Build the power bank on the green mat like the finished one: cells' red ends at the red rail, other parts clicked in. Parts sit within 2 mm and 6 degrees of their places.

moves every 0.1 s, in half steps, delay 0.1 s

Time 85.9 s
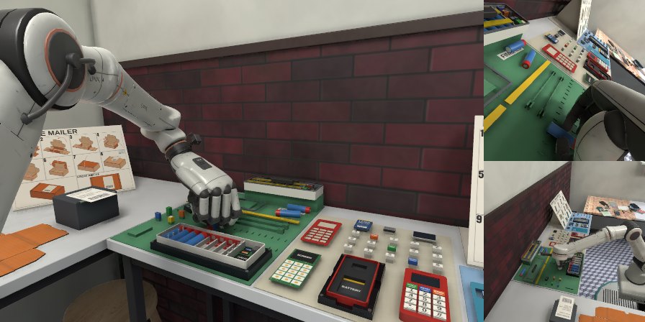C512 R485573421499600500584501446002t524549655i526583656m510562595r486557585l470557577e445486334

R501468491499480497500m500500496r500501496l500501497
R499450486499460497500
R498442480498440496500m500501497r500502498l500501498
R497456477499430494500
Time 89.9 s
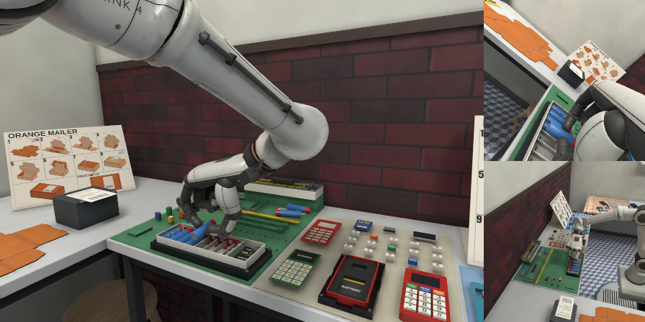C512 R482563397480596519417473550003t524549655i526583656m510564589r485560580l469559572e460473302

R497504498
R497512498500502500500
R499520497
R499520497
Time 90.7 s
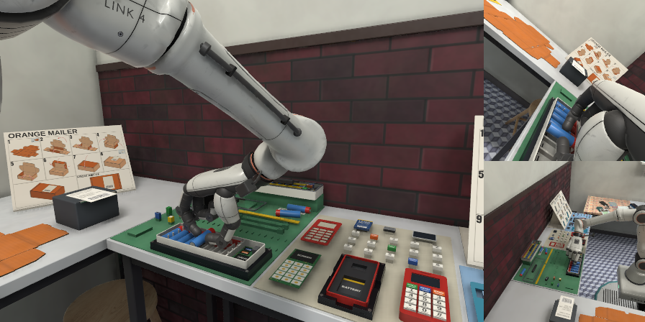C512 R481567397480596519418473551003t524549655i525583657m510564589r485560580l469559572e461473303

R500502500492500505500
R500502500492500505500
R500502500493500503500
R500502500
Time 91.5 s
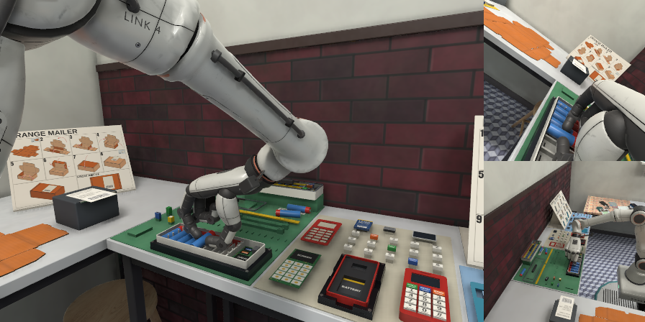C512 R481569397477597513419474552003t524549655i526583657m510564589r485560580l469559572e463474306

Rt500498500i500502500
hold
hold
Rt500498500
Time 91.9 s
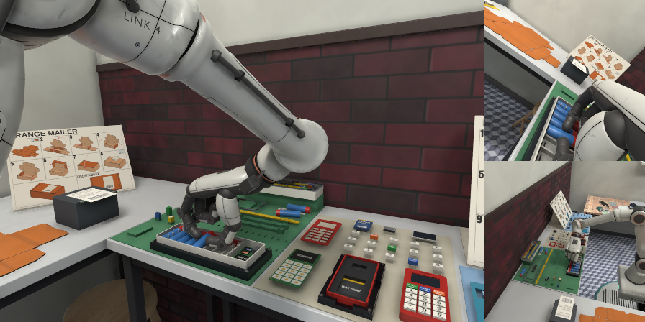C512 R481569397477597512419474552004t524549654i526584657m510564589r485560580l469559572e463474306

hold
Rt500497501i499501500
Rt500497501r501500500l499500500
hold
R501494498
R502480501500500500500t500497501r499500500l501500500
R505468508495500492500t500499500m500499502r499499501l501499501
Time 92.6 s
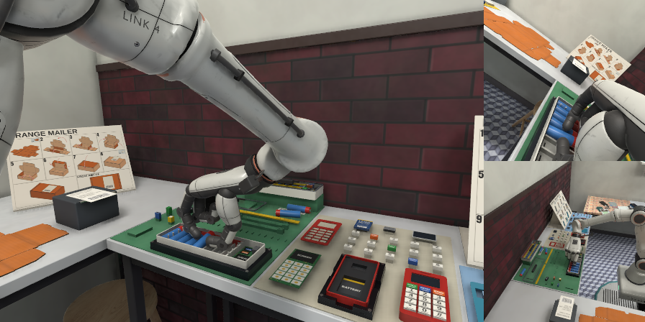C512 R481568397478597512419474552007t524546655i525585657m510564589r486560580l467559572e462474306

R509466520489500477500t500502500m500499508r499499502l501500502
R511472528486500470500m500499508r500498509l501498504
R510484525486500473500m499500509r500500507l502497508
R508494517493500481500t500505500i501495500m499500510r500498510l502497510
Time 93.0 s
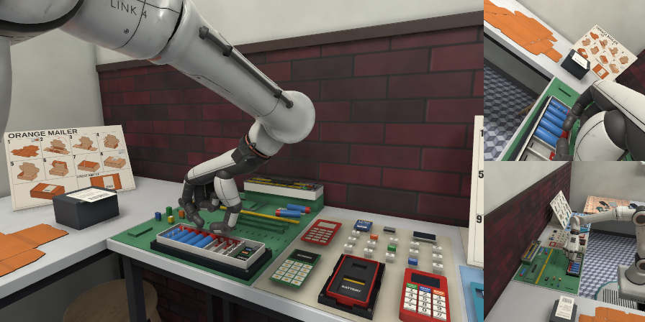C512 R484562401493600504416492554005t524548655i525585657m510562596r486558586l469558576e459474307

R505498508498500492500
Rt500504500i501495500m500500504r500499504
R499498497501500498500t500504500i500495500
Ri500495500
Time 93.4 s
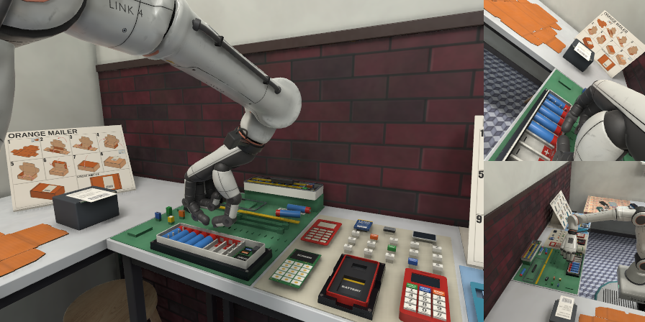C512 R486563403499600501416499554000t524552655i526580657m509562605r486557594l470555585e459474307

Rt500504500i500495500
Rt500504500
Rt500501499i500499499
R499502497t501502498i501496498m500500499r500500499l500500499
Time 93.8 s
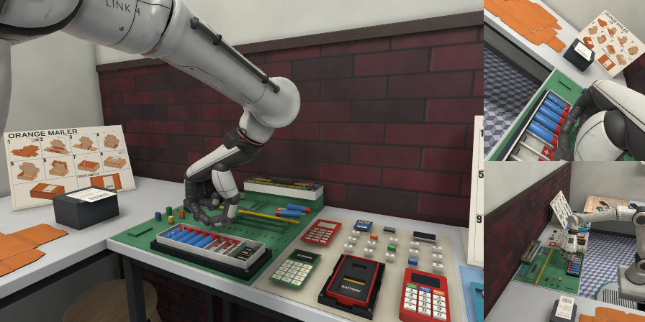C512 R485562403500600501416499554000t524557655i526576658m509562605r486557594l470555585e459474307

R499508497t501505497i502493497m500500496r500500496l500501497
R499512497t501509496i502491495m500500495r500500496l501501496
R499512497t500505498i500495498m500500495r500500496l502501496
R498510496t500501499i500499499m500500496r500500496l501501496
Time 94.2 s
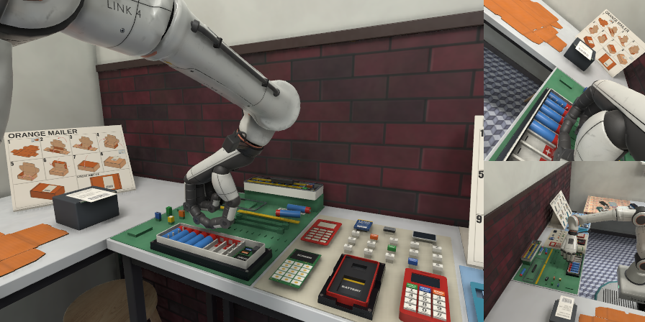C512 R485564402500600501416499554000t525557654i527573656m509562601r486557590l470556582e459474307

R499510494m500500496r500501496
R497510493t500501499m500501496r500501497l500501497
R497508493i500499499m500501498r500502498l500500499
R498500496m500500501
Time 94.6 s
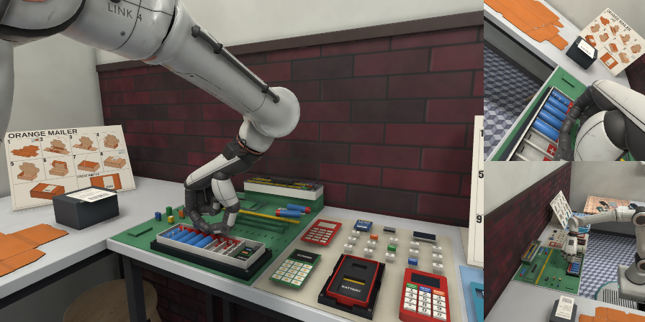C512 R485567402500600501416499554000t524557654i527574656m509563595r486558585l470558577e459474307

R499486497r500501500
R501476498r500500501
R501474498
R498480499
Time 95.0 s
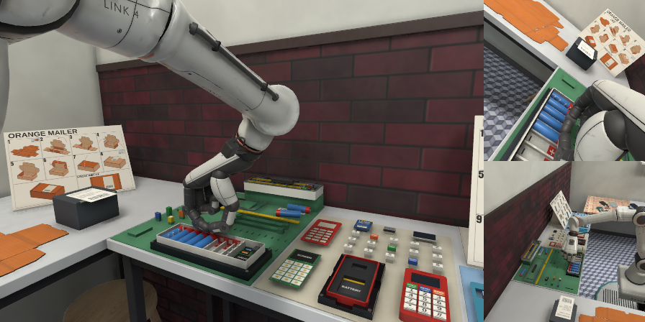C512 R485564401500600501416499554000t524557654i527575656m509562596r486559585l470557577e458473306

R498490499l500500501
hold
R501498498
Rl501500500
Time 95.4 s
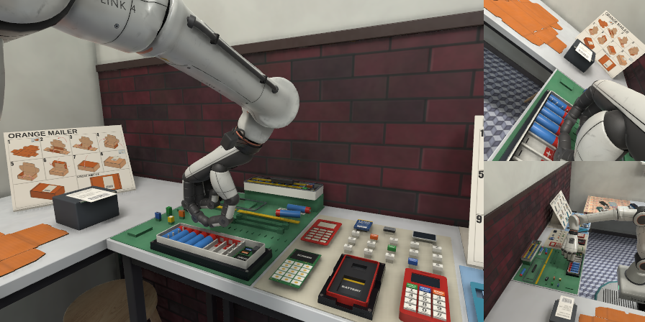C512 R485562402500600501416499554000t524557654i527575656m509562596r486559586l469557578e458473306

R503492499t500499502i500501502m500500501r500500501
R506480501t500490511i498512511m500500503r500500503l501500502
R519474512504496498500t497473519i496526517m500500507r500497505l500498505
R542482531508492495500t498468517i496530515m500500508r500497505l500498506
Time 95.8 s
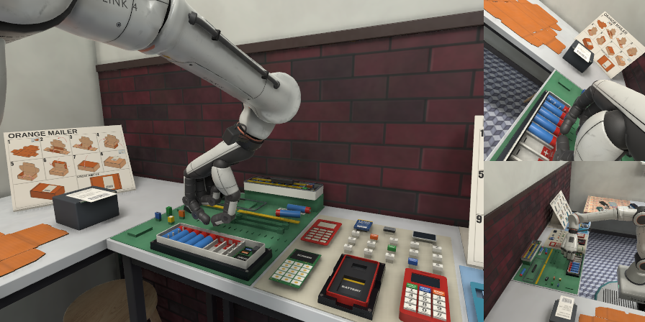C512 R487559403500600502415499553010t523544667i524589669m509562600r486558589l470556581e459474307

R568492549513488494500t498478509i497524509r500499504
R591498565517484492500
R605498574521480489500r500501502
R610500577523480489500t500497501
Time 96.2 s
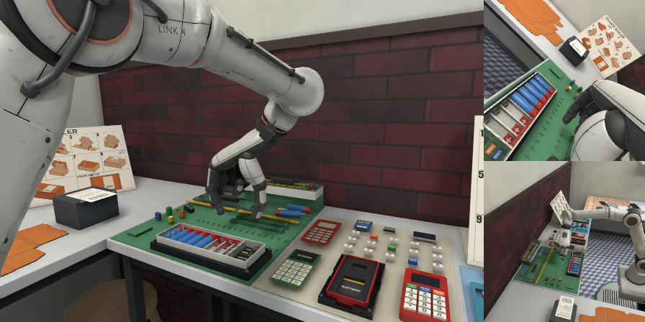C512 R505558417505599514409499542044t522522676i522613678m509562606r486557593l470555585e470483319

R605502574523482489500t500498501
R589504562520484491500
R579506555519486493500
R559516541515490495500
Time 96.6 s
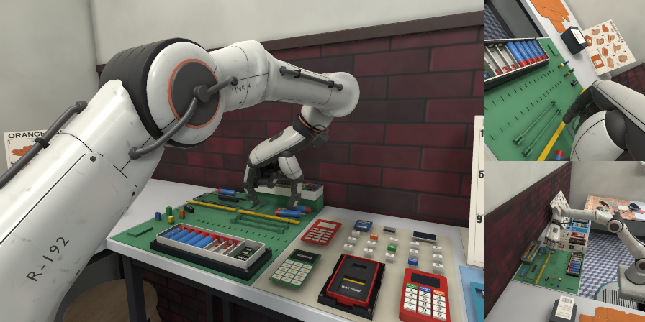C512 R526558432508596528405499530046t521520677i522613678m509562606r486557594l470555585e485501332

R540524527510494495500
R519518514508498495500
hold
R500496500
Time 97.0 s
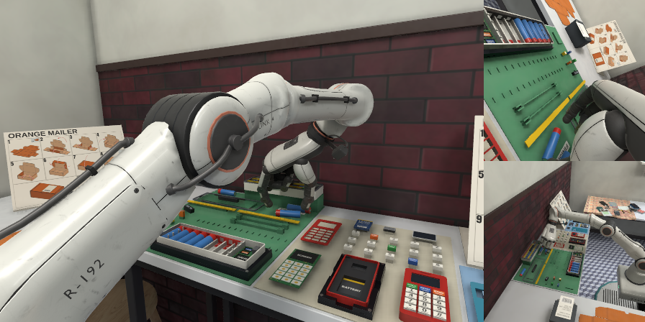C512 R531562436509594533404499527046t521520677i522613678m509562606r486557594l470555585e489508335

hold
hold
R502502504
R507508511500498500500
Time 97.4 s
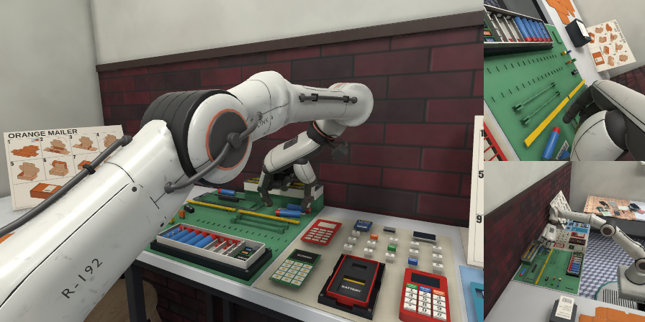C512 R532562437509594534404499528046t521520677i522613678m509562606r486557594l470555585e490508335

R505518510
R501526503
R499524497
R499520497
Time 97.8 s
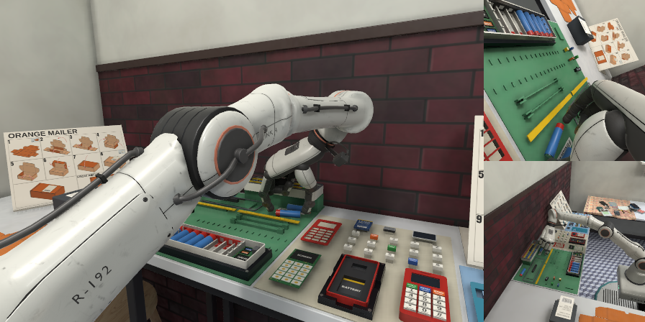C512 R532567438509594533404499527046t521520677i522613678m509562606r486557594l470555585e491512337

R499510497
Rt500500499i500498496
Rt500504492i500495491
Rt501505491i500495491
